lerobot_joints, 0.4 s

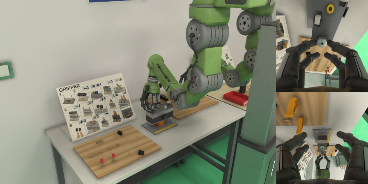R joints 21 -23 52 85 138 161 -72, 416 -206 190, 6 45 -89, -99 13 0, 72, tips 19 -44 146, 18 44 146, -18 44 146, -18 -44 146. L joints -21 -4 35 80 100 157 132, 453 103 144, -2 21 -98, -100 -7 0, 21, tips 18 18 147, 18 -19 146, -18 -13 146, -18 13 146. Torso joints 820. Base. Camera -383 977 762, 67 -63 -40, -69 -72 -2
{"right_j1.pos": 20.6, "right_j2.pos": -22.8, "right_j3.pos": 52.2, "right_j4.pos": 84.9, "right_j5.pos": 138.1, "right_j6.pos": 161.2, "right_j7.pos": -71.8, "right_grip.pos": 57, "right_thumb_x.pos": 18.6, "right_thumb_y.pos": -43.7, "right_thumb_z.pos": 146.4, "right_index_x.pos": 18.4, "right_index_y.pos": 43.9, "right_index_z.pos": 146.3, "right_middle_x.pos": -18.4, "right_middle_y.pos": 43.6, "right_middle_z.pos": 146.2, "right_ring_x.pos": -18.4, "right_ring_y.pos": -43.9, "right_ring_z.pos": 146.3, "left_j1.pos": -21.2, "left_j2.pos": -4.1, "left_j3.pos": 35.1, "left_j4.pos": 80.3, "left_j5.pos": 100.4, "left_j6.pos": 156.7, "left_j7.pos": 132.5, "left_grip.pos": 17, "left_thumb_x.pos": 18.4, "left_thumb_y.pos": 18.3, "left_thumb_z.pos": 146.6, "left_index_x.pos": 18.4, "left_index_y.pos": -19.0, "left_index_z.pos": 146.3, "left_middle_x.pos": -18.4, "left_middle_y.pos": -12.9, "left_middle_z.pos": 145.7, "left_ring_x.pos": -18.4, "left_ring_y.pos": 13.5, "left_ring_z.pos": 145.5, "t1.pos": 820.1, "forward.pos": 0.0, "left.pos": 0.0, "turn_left.pos": 0.0}

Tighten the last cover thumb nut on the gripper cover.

{"right_j1.pos": 20.6, "right_j2.pos": -22.6, "right_j3.pos": 51.5, "right_j4.pos": 85.2, "right_j5.pos": 138.5, "right_j6.pos": 160.7, "right_j7.pos": -71.5, "right_grip.pos": 57, "right_thumb_x.pos": 18.6, "right_thumb_y.pos": -43.3, "right_thumb_z.pos": 146.3, "right_index_x.pos": 18.4, "right_index_y.pos": 43.8, "right_index_z.pos": 146.3, "right_middle_x.pos": -18.4, "right_middle_y.pos": 43.2, "right_middle_z.pos": 146.2, "right_ring_x.pos": -18.4, "right_ring_y.pos": -43.4, "right_ring_z.pos": 146.3, "left_j1.pos": -21.9, "left_j2.pos": -7.8, "left_j3.pos": 35.8, "left_j4.pos": 84.0, "left_j5.pos": 110.9, "left_j6.pos": 143.2, "left_j7.pos": 113.7, "left_grip.pos": 4, "left_thumb_x.pos": 18.4, "left_thumb_y.pos": 3.4, "left_thumb_z.pos": 140.6, "left_index_x.pos": 18.4, "left_index_y.pos": 1.9, "left_index_z.pos": 138.4, "left_middle_x.pos": -18.4, "left_middle_y.pos": 2.5, "left_middle_z.pos": 138.6, "left_ring_x.pos": -18.4, "left_ring_y.pos": -1.9, "left_ring_z.pos": 138.4, "t1.pos": 822.1, "forward.pos": 0.0, "left.pos": 0.1, "turn_left.pos": 0.0}
